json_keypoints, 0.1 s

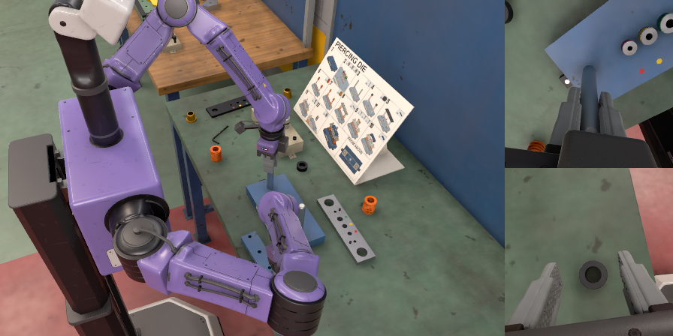R 388 -265 63, 4 -56 -83, -100 -6 0, 60. L 459 91 129, 1 0 -100, -67 -74 -1, 20. Base. Camera 91 -775 1077, 24 66 -71, 94 -34 -1
{"right": {"points": [383.6, -197.2, 162.5, 427.8, -262.4, 63.5, 348.0, -267.0, 63.1]}, "left": {"points": [458.4, 90.8, 248.8, 446.1, 76.3, 128.7, 472.6, 105.7, 128.9]}, "base": [0.0, 0.0, 0.000]}

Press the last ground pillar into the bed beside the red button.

{"right": {"points": [383.4, -197.1, 162.4, 427.6, -262.3, 63.4, 347.8, -266.9, 63.0]}, "left": {"points": [458.4, 90.7, 232.7, 452.6, 83.3, 112.6, 466.3, 98.5, 112.7]}, "base": [-0.1, 0.0, 0.000]}
